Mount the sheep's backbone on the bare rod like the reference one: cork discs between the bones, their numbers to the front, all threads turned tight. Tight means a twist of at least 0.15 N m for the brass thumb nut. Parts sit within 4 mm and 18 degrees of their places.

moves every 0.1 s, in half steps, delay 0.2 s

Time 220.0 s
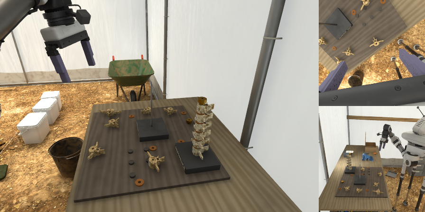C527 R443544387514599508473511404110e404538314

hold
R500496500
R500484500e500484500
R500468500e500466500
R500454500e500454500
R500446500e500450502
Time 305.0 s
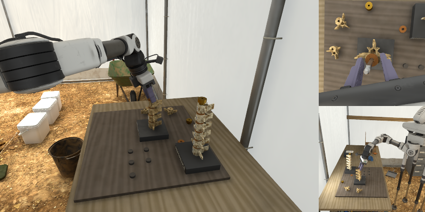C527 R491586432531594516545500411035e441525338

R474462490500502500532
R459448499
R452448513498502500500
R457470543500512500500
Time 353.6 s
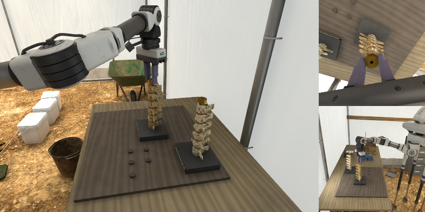C527 R491567433500600500427500569026e446529356

R500500500500548500500
R500500500500576500500e496482499
R500500500500598502500e492470498
R500500500501608502500
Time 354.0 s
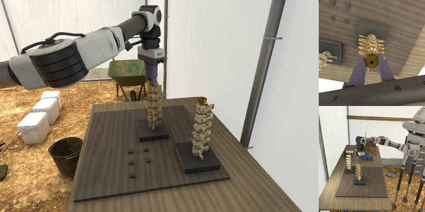C527 R491567432500600500446500584026e446529356

R500500500500610500500
R500500502500610500500
R500500502502610500500
R500500502502610500500
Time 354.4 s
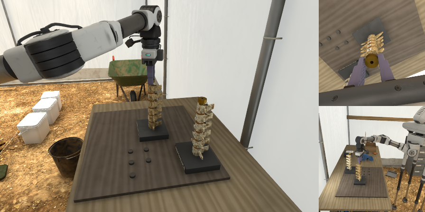C527 R491567432500600500522500597026e445524355

R500500502500610500500
R500500502500610500500
R500500502500610500500
R500500502500610500500e500496502
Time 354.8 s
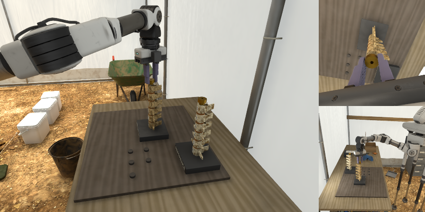C527 R491567432500600500591500542025e444520355

R500500502500610500500
R501500502500610500500
R501500502500610500500
R501500502502610500500
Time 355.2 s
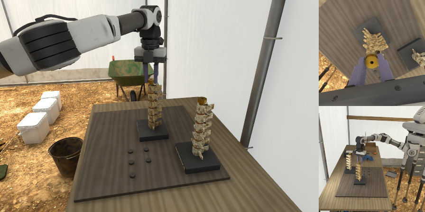C527 R491567432500600500596500472025e444519355

R501500502502612500500
R501500502500612500500
R501500502500610500500
R501500502502610500500e496490501
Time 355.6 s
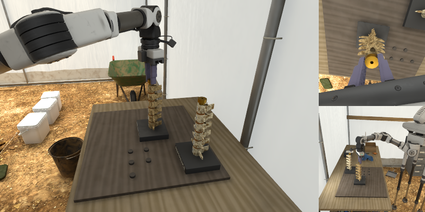C527 R491567432500600500545500411025e442516355

R501500502502610500500e504510499
R501500502502610500500
R501500502502610500500e498496500
R501500502500610500500e500506498
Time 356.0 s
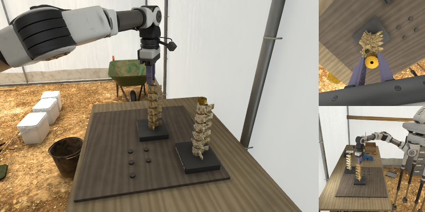C527 R491567432500600500466500406025e442514356

R501500502500612500500
R501500502502612500500e498496500
R500500502502606500500
R500500502500586500500
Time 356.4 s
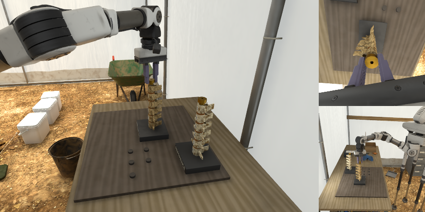C527 R491567432500600500405500470025e442514356

R500500502500564500500
R500500502502536500500
hold
hold
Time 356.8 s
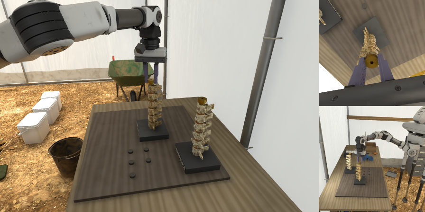C527 R491567432500600500401500517025e441512356

R500500502500498500511
hold
hold
R500500500
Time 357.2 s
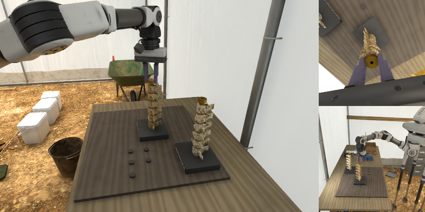C527 R491567432500600500402500519025e441511357

R500500498500494500500
R500500498500462500500
R500500500500426500500
R500500500500402500500
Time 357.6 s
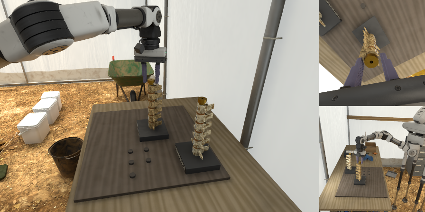C527 R491567433500600500401500514036e441511357

R500500500500392500500
R500500498500388498500
R500500500500388500500
R502500500500386500500
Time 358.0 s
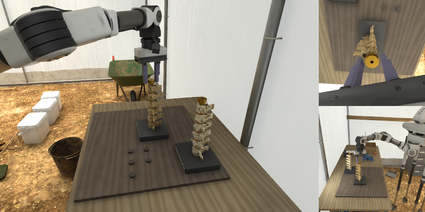C527 R491567432500600500423500436036e442516355

R500500500500386500500
R500500500500388498500
R500500500500388498500
R500500500500388500500
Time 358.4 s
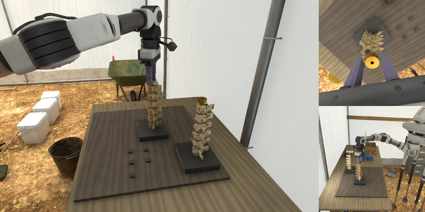C527 R491567432500600500486500401036e443519355

R500500500500386500500
R500500500500386500500
R500500500499388498500
R500500500500388498500
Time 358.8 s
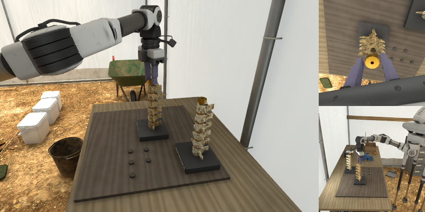C527 R491567432500600500564500423036e444522355

R500500500500386500500
R500500500500386500500
R500500500500388500500
R500500500500388500500
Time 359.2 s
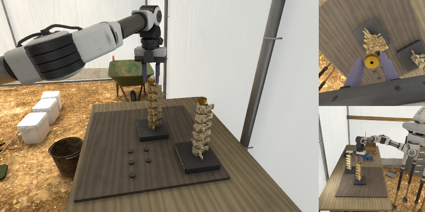C527 R491567432500600500600500496036e445524355

R500500500500388500500
R500502500500388498500
R500502500499386498500
R500500500498386500500e498496500
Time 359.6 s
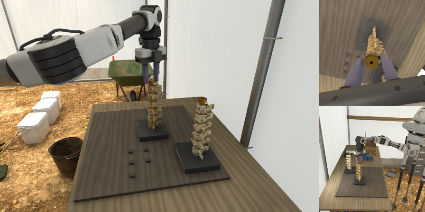C527 R491567433500600501563500578036e446527355

R500498500500388500500
R500498500500388500500
R500500500500392500500
R500502500500416500500
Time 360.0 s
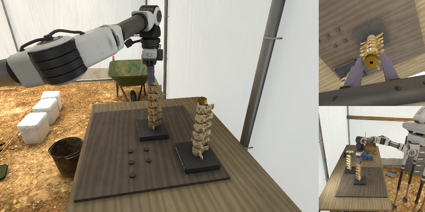C527 R491567432500600500495500600036e446527355

R500502500500446500500
R500502500500474500500
hold
hold
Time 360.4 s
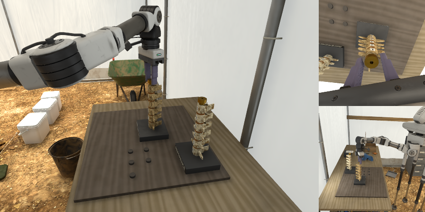C527 R491567433500600500444499583036e446529355

R500500498500500500464
hold
hold
hold
hold
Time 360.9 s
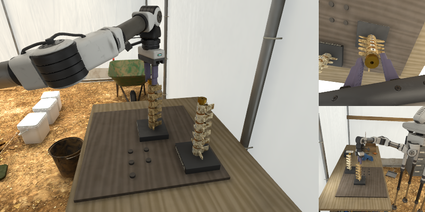C527 R491568432500600501443499582026e446529355

hold
R500500500500506500500
R500500500500532500500
R500500500500562500500
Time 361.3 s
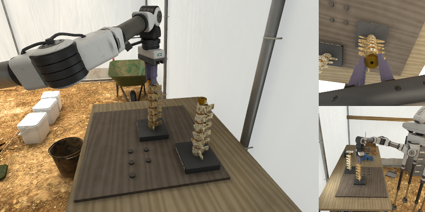C527 R491568432500600500444499583025e446529355

R500500500500588500500
R500500500500604500500
R500500500500610500500
R500500500500612502500
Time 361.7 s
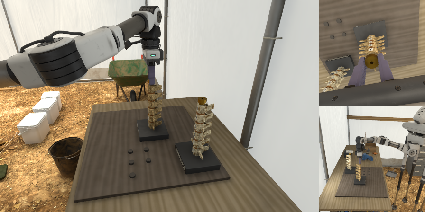C527 R491568432500600500501500600025e446527355

R500500500500614502500e496482501
R500500502500614500500
R500500502500612500500
R500500502502612500500
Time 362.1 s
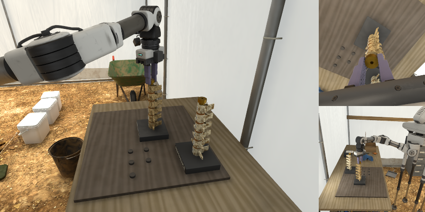C527 R491568432500600500567500574025e445525355

R501500502502614500500
R501500502500614500500
R501500502502612500500
R501500502502612500500
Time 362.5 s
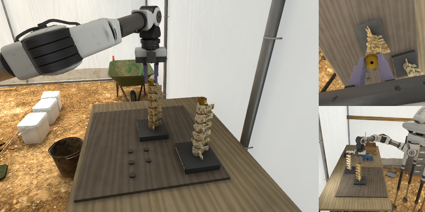C527 R491568432500600500600500500025e444522355

R501500502502614500500
R501500502502614500500
R501500502502612500500
R501500502502612500500
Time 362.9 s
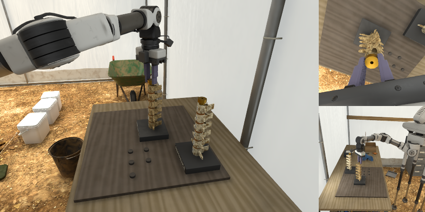C527 R491568432500600500559500419025e443517355

R501500502502612500500
R501500502502614500500e498492501
R501500502502614500500e500502498
R501500502502612500500
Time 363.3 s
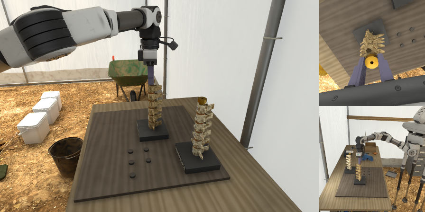C527 R491568432500600499491499400025e442515356

R501500502502612500500e500500500
R501500502502614500500e501506496
R501500502502614500500
R501500502502610499500
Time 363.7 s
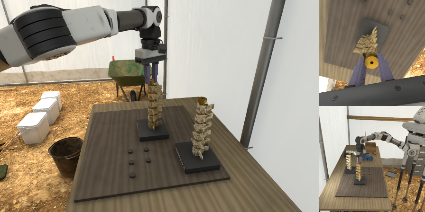C527 R491568432500600499414499449025e442514356

R500500502500598498500
R500500502500578500500
R500500502500546500500
hold
